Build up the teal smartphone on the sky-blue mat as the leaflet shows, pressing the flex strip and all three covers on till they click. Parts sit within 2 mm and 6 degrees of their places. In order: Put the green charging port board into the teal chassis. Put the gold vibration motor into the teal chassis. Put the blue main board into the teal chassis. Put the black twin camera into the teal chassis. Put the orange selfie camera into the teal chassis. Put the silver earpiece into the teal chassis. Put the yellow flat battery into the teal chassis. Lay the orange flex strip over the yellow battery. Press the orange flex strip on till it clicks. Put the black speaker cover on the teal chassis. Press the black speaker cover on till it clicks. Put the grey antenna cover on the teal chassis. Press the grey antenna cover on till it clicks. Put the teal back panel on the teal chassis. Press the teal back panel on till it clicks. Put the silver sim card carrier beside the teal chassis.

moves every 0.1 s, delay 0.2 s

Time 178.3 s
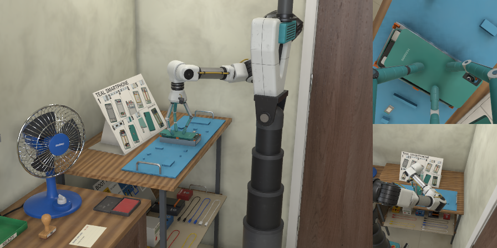C519 R489689778500600500404500528042t500473700i524514699m477513699e577622802

hold
Rm499501501
hold
R502499499
R503499499
R504499499
R504499499500499501500
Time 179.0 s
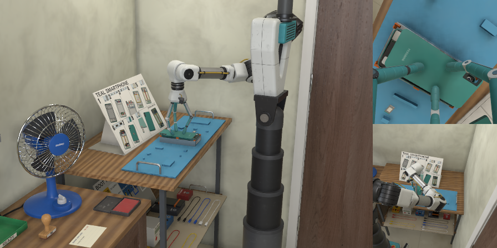C519 R489689779500600500404500528042t500473700i524514700m477514700e577622802

R504499499
R504499499m499499500
R504499499
R504499499
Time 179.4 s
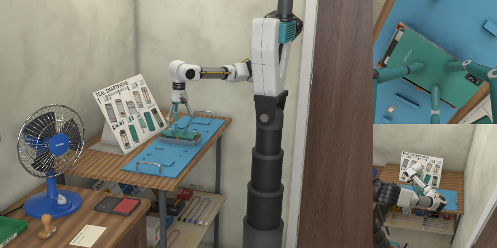C519 R490689779499600500404499527042t500473700i524514700m476514700e579622803

R504499499
R505499499
hold
Rm499499500
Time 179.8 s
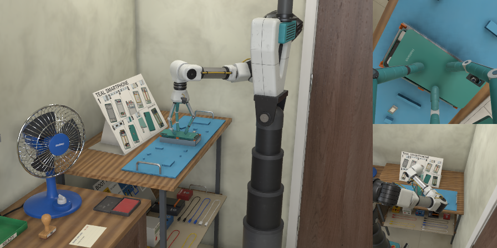C519 R491689779499600500404499527042t500473700i524514700m476514700e580622803

R501497499m500500499
R501494499m501500500
R501491499
R500489499
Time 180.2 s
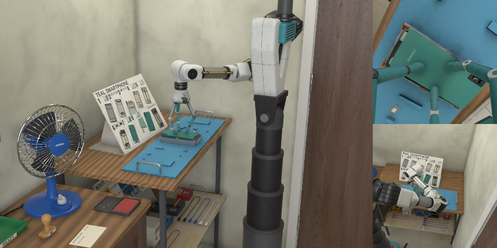C519 R492689779499600500404499527042t500473700i524514700m476513699e581622803

R500490499
hold
hold
hold
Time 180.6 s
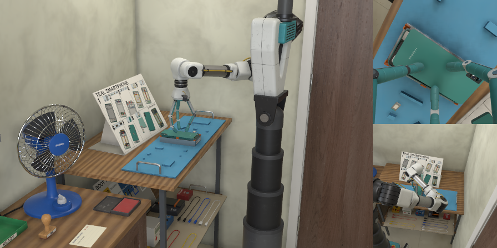C519 R492686779499600500404499527042t500473700i524514700m477513700e581621804

R501498499500499500500
R500499498500494500500t500494500i505503500m495503500
R499499498501488500500t500489500i510506500m490506500
R498499496501476500500t500484500i514508500m486508500
R497499496501464500500t500484500i515508500m485509500
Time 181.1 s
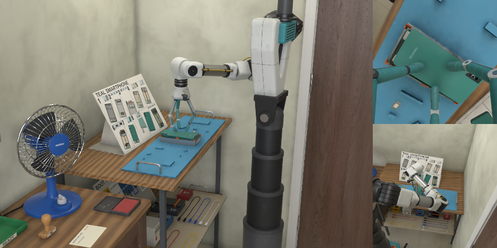C519 R492686779499600500403499525044t500471700i525514700m476514700e581620804

R496498494500451500500t500483500i515509500m485509500
R495498494500442500500t500488500i511506500m489507500
R494499493500437500500i506504500
R494499493500436500500
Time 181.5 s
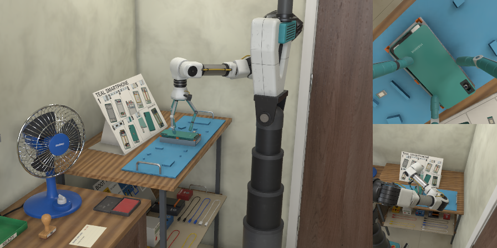C519 R491686778499600500401499489087t500450700i543525700m457525700e579618805

R495499494501440500500
R496500494500447501500
R497503496500460501500
R498505497500472500500
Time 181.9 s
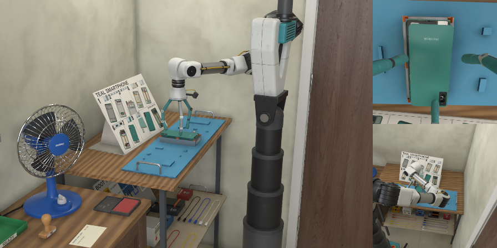C519 R489686776499600500432499427100t500444700i549528700m452528700e575613808

R500505498
R500502498500493500500
R500500498
hold
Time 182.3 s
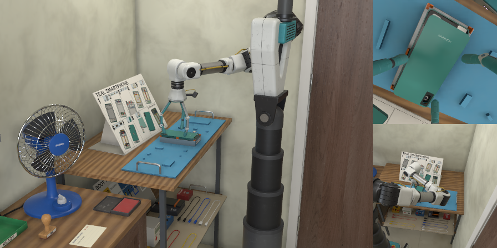C519 R488688775499600500464499407100t500444700i549528700m452528700e574611809

hold
hold
R500501499
R500503499
R500504499
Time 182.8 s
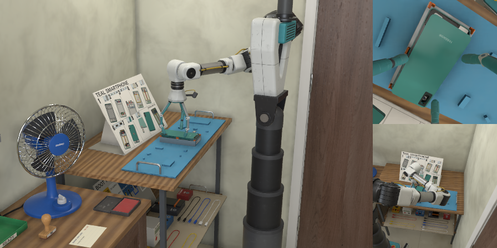C519 R488688775499600499466499406100t500444700i549528700m452528700e574611809

R500504499501500500500
R501503499
hold
hold
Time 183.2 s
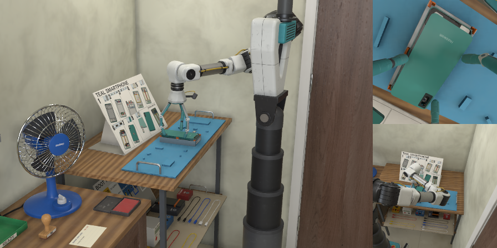C519 R488690775499600500466499406100t500444700i549528700m452528700e574612808

Rt500502500i498499500m502499500
Rt500508500i493496500m507496500
Rt500512500i490494500m510494500
Rt500504500i494496500m505496500
Rt500506499i492495499m507495499
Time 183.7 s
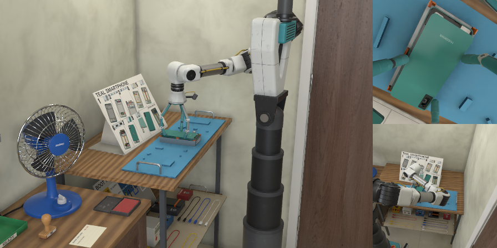C519 R488690775499600500466500406095t500446700i547527700m454527700e574612808

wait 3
R500498499t500506500
R500497499
R502497499
R504497499500499500500
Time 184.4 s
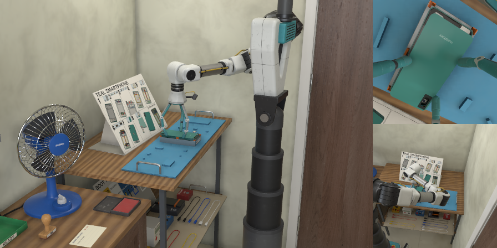C519 R488690775499600500466500406084t500450699i540526699m460525699e574612808

R506498499500499499500
R506499499
R505500499
hold
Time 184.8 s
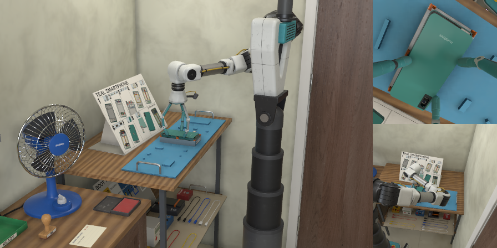C519 R489689775500600500467500406084t500450699i540525699m460525699e575612809

Rt500507500i494495500m506495500
R501500499t500506499i493494499m507495499
Rt500506499m507495499
Rt500503500i496496500m504496500
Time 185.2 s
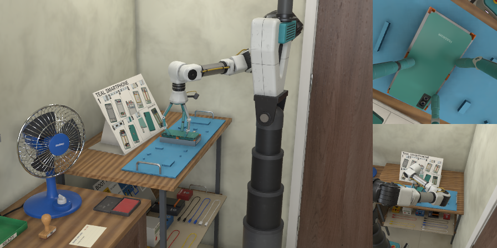C519 R490690775500600500467500406075t500457699i537523699m463523699e575612809

Rt500500501i498497500m502497500
Rt500499501i499498500m500498500
R501500500500499500500t500498500i500498500m499499500
R500500499t500497500
R500500498502499499500i501498500
R500499497505499498500m499499500
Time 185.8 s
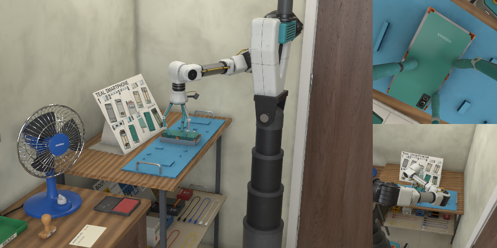C519 R490690775500600500467500405070t500460699i536523699m465522699e575612809

R500498497506500498500t500497501i502499500m498500500
R500498498504500499500t500495500i505501500m495501500
Rt500492500i508503500m492503500
Rt500492500i508504500m491503500
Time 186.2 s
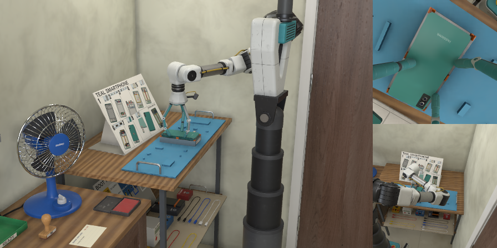C519 R490690775502600504468504405072t500457699i536522699m464522699e573612808

Ri506503500m494503500
hold
Ri501500500
hold
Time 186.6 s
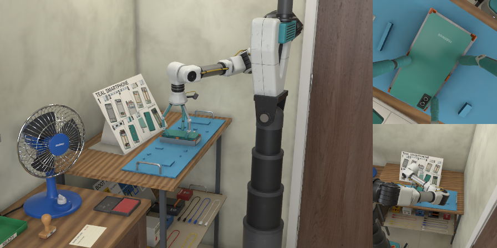C519 R490690775502600505468506405091t500448699i545526699m455526699e573612808

R500497499
R500494499498500501500
R501492500497500501500
R501490500496500502500
R501492500496500502500
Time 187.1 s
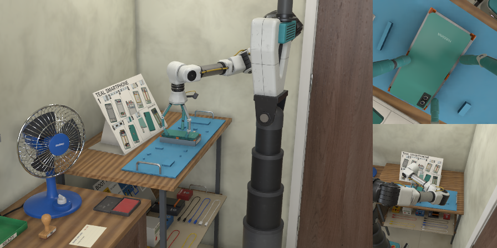C519 R490689775501600504468505405092t500448699i546526699m455526699e573612808

hold
R501497499
hold
hold
